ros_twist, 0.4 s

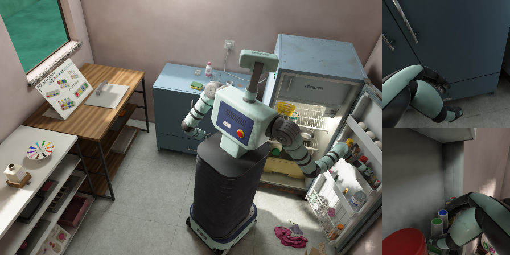R 495 -604 863, 57 -53 -63, -56 -81 16, 39, tips 13 13 105, 20 65 105, 6 64 105. L 203 411 552, 35 -32 -88, -62 -79 4, 37, tips 13 -14 104, 17 -64 105, 4 -64 105. Base. Camera -1008 -650 2125, 52 53 -67, 74 -67 3

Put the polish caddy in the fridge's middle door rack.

right_twist: {linear: {x: 0.000, y: 0.001, z: -0.025}, angular: {x: 0.00, y: 0.00, z: 0.00}}
right_gripper: {position: 0.024}
right_thumb: {thumb_x: 0.000, thumb_y: 0.000, thumb_z: -0.003}
right_index: {index_x: 0.000, index_y: 0.000, index_z: 0.000}
right_middle: {middle_x: 0.000, middle_y: 0.000, middle_z: 0.000}
left_twist: {linear: {x: 0.000, y: 0.000, z: 0.000}, angular: {x: 0.00, y: 0.00, z: 0.00}}
left_gripper: {position: 0.037}
left_thumb: {thumb_x: 0.000, thumb_y: 0.000, thumb_z: 0.000}
left_index: {index_x: 0.000, index_y: 0.000, index_z: 0.000}
left_middle: {middle_x: 0.000, middle_y: 0.000, middle_z: 0.000}
cmd_vel: {linear: {x: 0.000, y: 0.000}, angular: {z: 0.000}}
